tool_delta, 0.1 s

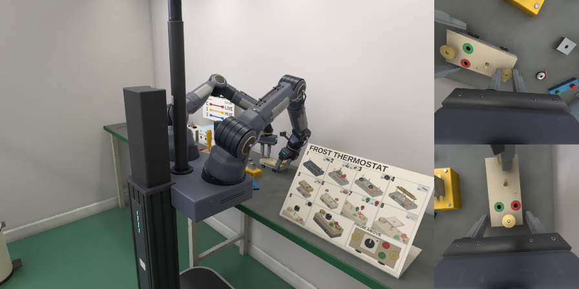R 338 577 1389, -28 90 33, 76 0 65, 84. L 264 556 1481, 0 100 0, -85 0 52, 23. Base. Camera 612, 0 31 95, 100 0 0

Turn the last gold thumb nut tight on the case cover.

R500500500500500500500 L499501500500500500510 B500500500
